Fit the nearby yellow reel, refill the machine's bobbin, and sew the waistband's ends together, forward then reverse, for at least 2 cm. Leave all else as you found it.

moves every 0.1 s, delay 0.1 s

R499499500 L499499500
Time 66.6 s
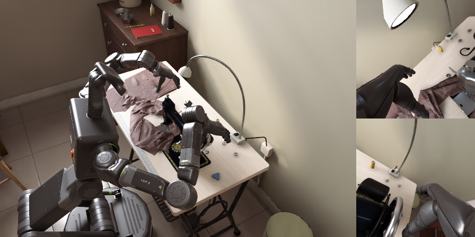C542 R535744480500600500593500535096t515488623i521606624m504606625r487607622l472604602e501730401 L483751584500600500406500465096t515512623i521394624m504394625r487393622l472396602e408736624

hold
R499500499 L499500500
Re498497498 Le498497499
R500500499e496495498 L499500499e496494499
Re495493498 L499499499e494492498
Re495493498 Le494492498
R499500500e494490497 Le493490498
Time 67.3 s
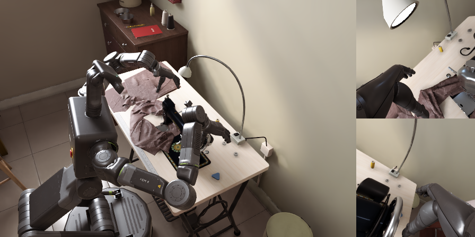C542 R535744480500600500594500535096t515488623i521606624m504606625r487607622l472604602e499728400 L483751584500600500407500464096t515512623i521394624m504394625r487393622l472396602e406734623

Re494489497 Le492489498
R499500500e493488496 Le491487498
Re493488496 Le491486497
Re492486496 Le491485497
Re492485497 Le491485497
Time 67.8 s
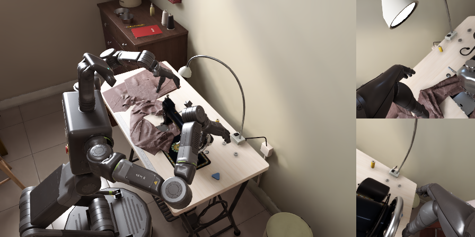C542 R535744480500600500593500535096t515488623i521606624m504606625r487607622l472604602e496723399 L483751584500600500406500465096t515512623i521394624m504394625r487393622l472396602e402728622

Re492485497 Le492485497
Re493485497 Le492485497
Re493486498 Le493485497
Re493486498 Le493484497
Re494485498 Le494484497
